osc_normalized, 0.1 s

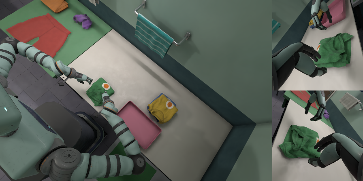R 397 -91 86, 4 10 -99, 57 82 10, 30, tips 12 18 104, 18 61 105, 3 60 105. L 393 85 87, 5 -9 -99, -64 76 -10, 30, tips 13 -18 104, 18 -60 105, 3 -60 105. Base. Camera 286 -330 1037, 29 13 -95, 65 -75 10

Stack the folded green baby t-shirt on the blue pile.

[0.042, 0.000, -0.002, -0.003, -0.005, 0.032, 0.25, 0.000, 0.000, 0.000, 0.000, 0.000, 0.000, 0.000, 0.000, 0.000, 0.040, 0.004, 0.001, 0.004, -0.008, -0.032, 0.26, 0.000, 0.000, 0.000, 0.000, 0.000, 0.000, 0.000, 0.000, 0.000, 0.000, 0.000, 0.000]
